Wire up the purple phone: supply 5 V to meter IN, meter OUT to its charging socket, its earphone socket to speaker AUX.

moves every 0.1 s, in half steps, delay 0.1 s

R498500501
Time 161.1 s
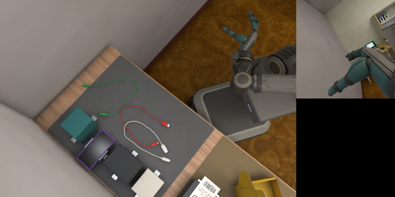C573 R579698377455509589586479545081t513490603i518589604m503590605e655695321

B502498503
B507491511
B514482522
B521473534
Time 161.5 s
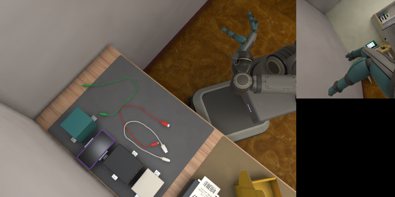C573 R577698377454508588586479547081t513490603i518589604m503590605e654695322

B528465544
B534459553
B539453560
R496500501 B543450566
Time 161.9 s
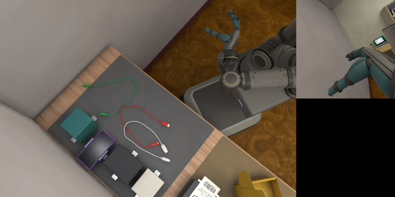C573 R560698378442509581579479558081t513490603i518589604m503590605e645695332

B545447570
B546446571
B546446570
B544448567
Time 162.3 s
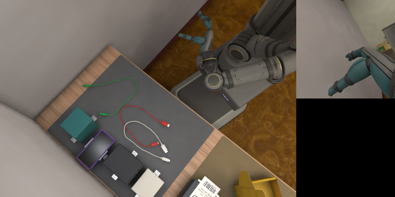C573 R538698374429509570568479571081t513490603i518589604m503590605e628695345

B541452563
B536457556
B531464548
B524471538
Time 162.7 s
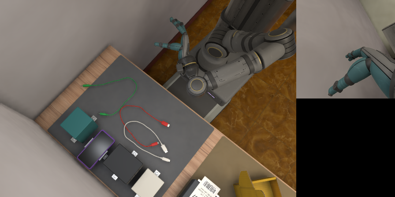C573 R514698366417509555552479582081t513490603i518589604m503590605e610695354

B517479527
B509487515
hold
hold
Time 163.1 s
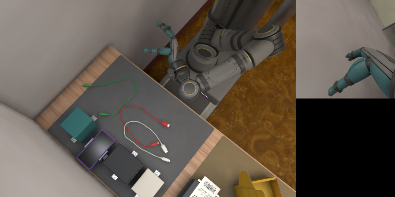C573 R506698362413509549547479586081t513490603i518589604m503590605e601695358

hold
hold
hold
hold
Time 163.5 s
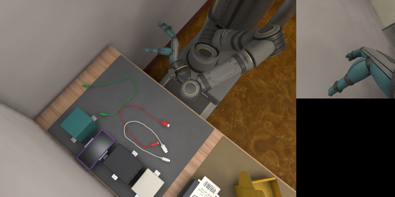C573 R507698362413509549547479586081t513490603i518589604m503590605e601695358

Ri498500500m500490501
Ri497500500m500463490
Ri496500500m501450470
Ri497500500m502462462
Rm502482470
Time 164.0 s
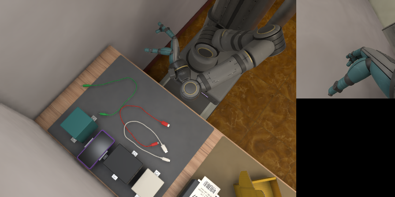C573 R507698362413509549547479586069t513490603i515589604m504554596e601695358

Ri499500500
Rm500498494
Rm500500495
Re496494506
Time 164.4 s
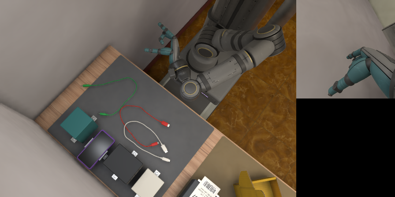C573 R507698362413509549547479586061t513489603i513589604m505537566e601695358

Rm500500498e488484515
Re479474525
R496504495499498498500t500504501i500496501e478474527
R493514481497490497500t500508501i500491500e490486519
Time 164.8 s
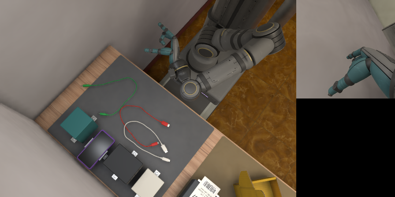C573 R507698362413509549547479586061t513489603i513589604m505537562e600693359

R490528461494480496500t500511497i500489496
R487544441493468492500t500512491i500487489
R485554426490460489500t500512487i500489487
R483564415490452485500t500510489i500490491e491486521
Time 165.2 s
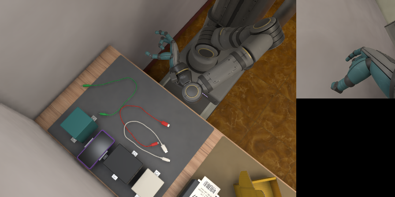C573 R506701357410511541539480590042t513501602i513575601m505537562e599691362

R483570408489448483500t500511493i500490496e481480524
R484572406489446483500t501510497i501490499e479478525
R487574407491444482500t501506499i501495500
R491574412492444479500i500496500
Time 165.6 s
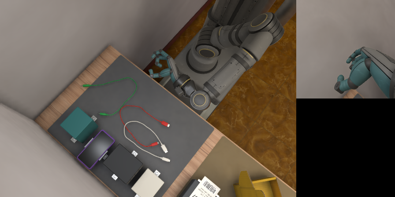C573 R503712343403520516512483598022t513515591i514562592m505537562e597689365

R495574417494444479500i500498500
R497574422494444479500
R499574423497444480500t500503500
R500572425499444479500t500502499i501497499
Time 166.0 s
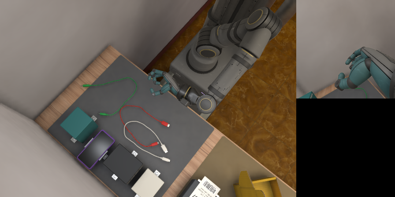C573 R502724328406531486481487597017t514517590i514558592m505537562e594686368

R501574427501444478500t499500500i500499500
R503572428501444478500t500501500i500499500
R504574430503442480500i499502500
R508572435505442479500t501502500i500501500
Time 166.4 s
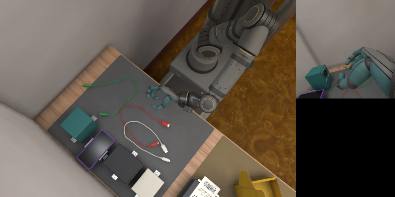C573 R503736315418540458451491587015t514519590i514557591m505537562e592685370

R512574440508442480500t500501500
R516574445508442480500
R519572448508444482500
R519570453511446483500
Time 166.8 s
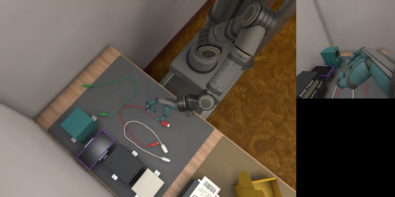C573 R505748305440550437426494567014t514521590i514558591m505537562e590684370

R518564457512450485500e501506478
R516556464510456488500e498506477
R514546474508464488500e490502480
R509530484e491500488
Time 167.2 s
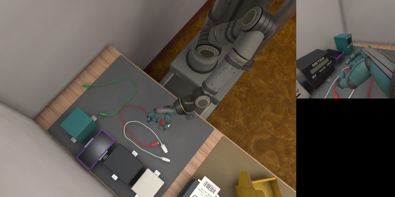C573 R509759297463557427410498543014t514521590i514558591m505537562e590685367

hold
hold
R497500499
hold
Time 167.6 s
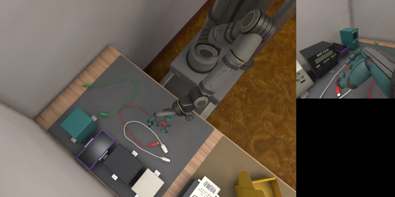C573 R511763295472560425406500535014t514521590i514558591m505537562e589685365

hold
R491502493507494497500
R482506481519488495500
R472512466531478491500
R465518458539470490500e473506455
